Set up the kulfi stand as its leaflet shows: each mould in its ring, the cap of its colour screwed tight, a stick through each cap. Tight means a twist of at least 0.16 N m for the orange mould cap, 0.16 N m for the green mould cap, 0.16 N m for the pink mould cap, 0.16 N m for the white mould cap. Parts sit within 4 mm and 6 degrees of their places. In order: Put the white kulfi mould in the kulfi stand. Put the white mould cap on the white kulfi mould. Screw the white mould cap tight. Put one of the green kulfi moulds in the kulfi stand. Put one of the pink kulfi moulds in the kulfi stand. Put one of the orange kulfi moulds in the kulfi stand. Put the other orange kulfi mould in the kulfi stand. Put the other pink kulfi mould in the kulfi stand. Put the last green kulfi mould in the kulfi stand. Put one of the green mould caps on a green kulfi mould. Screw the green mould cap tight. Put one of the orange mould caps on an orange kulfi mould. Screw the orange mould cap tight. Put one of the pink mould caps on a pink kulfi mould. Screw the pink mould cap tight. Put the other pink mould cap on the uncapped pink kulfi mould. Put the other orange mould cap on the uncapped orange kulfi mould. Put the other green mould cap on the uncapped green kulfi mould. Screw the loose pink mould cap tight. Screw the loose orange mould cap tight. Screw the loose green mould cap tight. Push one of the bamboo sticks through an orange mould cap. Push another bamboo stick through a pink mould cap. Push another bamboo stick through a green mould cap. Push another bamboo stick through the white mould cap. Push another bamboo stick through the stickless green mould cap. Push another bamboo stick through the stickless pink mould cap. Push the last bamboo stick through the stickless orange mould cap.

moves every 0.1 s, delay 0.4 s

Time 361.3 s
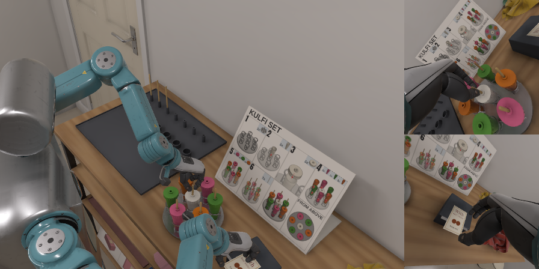C542 R523736385500600500595500531055t515512624i521582625m504582626e487679306 L495735447500600500408500461000t515462624i516444625m507456571e435655493

Lt500499500i500501500
Lt499500500i500501500
Lt500501500i500499500
Lt500502500i500498500
Lt501503500i500497500
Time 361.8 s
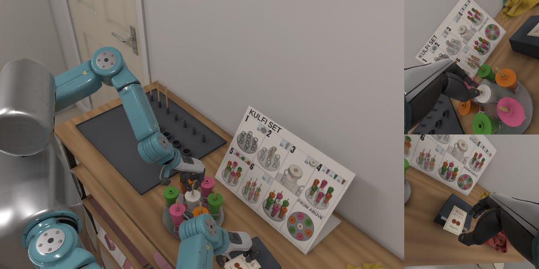C542 R524736385500600500595500531055t515512624i521582625m504582626e487679306 L495735447500600500408500461000t515462624i516444625m507456571e435655493

Lt500503500
Li499497500m500500502
hold
Lt500501500m500500502
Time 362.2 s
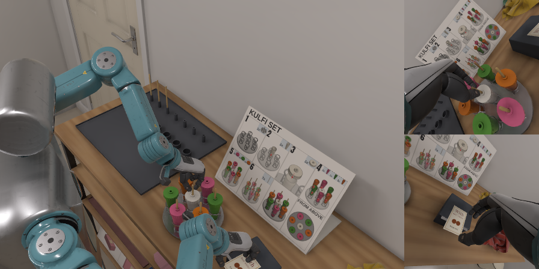C542 R524736385500600500595500531055t515512624i521582625m504582626e487679306 L495735447500600500408500461000t515464624i516443625m507456571e435655493

Li500499500m500500502
L500497500
L500492500
L500484501
L499476503
